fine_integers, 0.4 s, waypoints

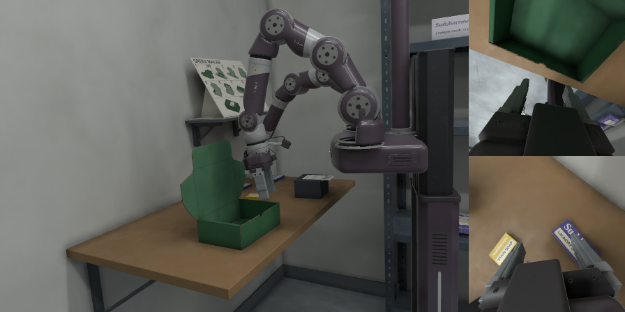R 563 -301 78, 39 43 -82, 69 -72 -6, 94. L 331 198 136, -16 0 -99, 0 -100 0, 70. Base. Camera 38 1282 433, 33 -93 -16, -94 -32 -8
56305,-30087,7759,-25667,-10049,-7845,9400,33091,19792,13601,-31300,-2,2553,7010,0,0,0

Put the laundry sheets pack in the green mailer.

58835,-36196,6159,-24463,-11071,-9244,9400,33091,19792,13601,-31286,0,2578,7010,-3,-85,4
